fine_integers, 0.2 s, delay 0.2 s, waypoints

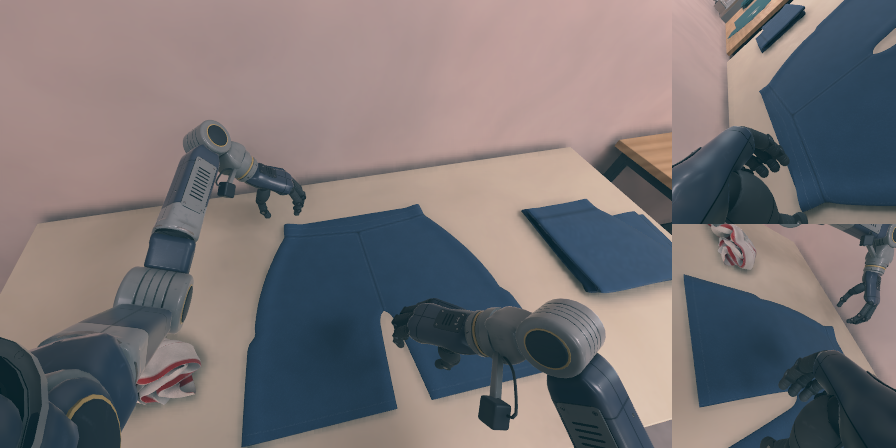R 304 -110 914, 0 -1 -100, 44 90 -1, 55, tips 15 12 124, 21 82 125, 4 82 125, -12 83 122, -27 84 109. L 598 212 901, 0 0 -100, -33 94 0, 54, tips 15 -12 125, 21 -81 125, 4 -82 125, -12 -82 122, -27 -84 109. Base. Head 8 50. Camera 110 10 1464, 64 9 -77, 14 -99 0
30364,-10963,91404,-7082,-30593,131,5461,1514,1191,12417,2096,8154,12531,409,8151,12535,-1240,8251,12172,-2725,8403,10921,59793,21192,90140,5328,-30940,49,5437,1509,-1234,12459,2095,-8141,12544,416,-8202,12542,-1236,-8236,12164,-2732,-8423,10898,0,0,0,1377,8708

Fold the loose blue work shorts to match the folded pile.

27109,-3642,90397,-3692,-31151,33,5484,1520,1165,12434,2095,8207,12575,407,8070,12488,-1245,8258,12170,-2746,8484,10886,59971,21150,89140,5332,-30939,37,5429,1522,-1213,12460,2093,-8106,12530,412,-8139,12539,-1243,-8277,12162,-2747,-8487,10885,14,-27,-3,1274,8703
